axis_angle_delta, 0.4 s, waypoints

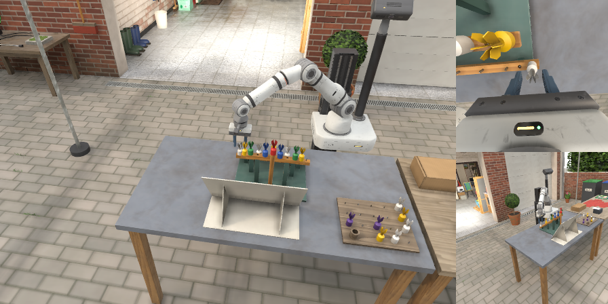R 389 -561 130, 0 0 -100, -5 -100 0, 42. Base. Camera 1704 -461 1126, -78 -10 -62, -12 99 -1

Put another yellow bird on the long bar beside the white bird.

position: 1.9 5.2 8.3; rotation: 0.01 -1.00 -0.03 1.1
base: 0.0 0.0 0.0
